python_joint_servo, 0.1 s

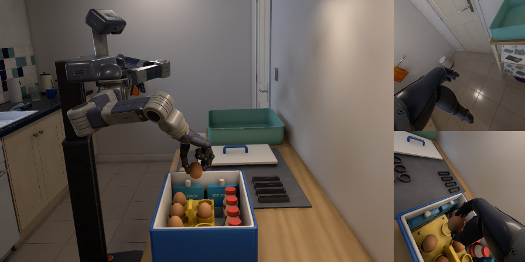R joints 100 85 -75 58 111 -83 -61, 341 -638 221, 0 1 -100, 95 32 0, 35, tips 14 20 124, 24 70 125, 6 69 125, -10 43 56, -22 42 51. L joints 42 98 79 99 -62 -102 -90, 162 627 274, 0 0 -100, -71 -71 0, 96, tips 15 12 123, 21 -106 124, 4 -106 125, -13 -107 122, -28 -104 102. Torso joints 638. Base. Camera 200 -1626 612, 14 95 -27, 99 -16 -4
right.servo_j([1.743, 1.490, -1.302, 1.013, 1.930, -1.445, -1.068])
right.gripper.move(0.035)
right.move_thumb(0.014, 0.020, 0.124)
right.move_index(0.024, 0.070, 0.125)
right.move_middle(0.006, 0.069, 0.125)
right.move_ring(-0.010, 0.043, 0.056)
right.move_little(-0.022, 0.042, 0.051)
left.servo_j([0.725, 1.707, 1.383, 1.731, -1.082, -1.779, -1.571])
left.gripper.move(0.096)
left.move_thumb(0.015, 0.012, 0.123)
left.move_index(0.021, -0.106, 0.124)
left.move_middle(0.004, -0.106, 0.125)
left.move_ring(-0.013, -0.107, 0.122)
left.move_little(-0.028, -0.104, 0.102)
torso.move(0.638)
base.move(0.000, 0.000, 0.000)

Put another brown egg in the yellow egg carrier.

right.servo_j([1.700, 1.500, -1.300, 0.858, 1.892, -1.386, -1.039])
right.gripper.move(0.020)
right.move_thumb(0.016, 0.031, 0.122)
right.move_index(0.023, 0.063, 0.124)
right.move_middle(0.006, 0.065, 0.124)
right.move_ring(-0.011, 0.042, 0.056)
right.move_little(-0.021, 0.042, 0.051)
left.servo_j([0.725, 1.705, 1.386, 1.732, -1.080, -1.776, -1.573])
torso.move(0.639)
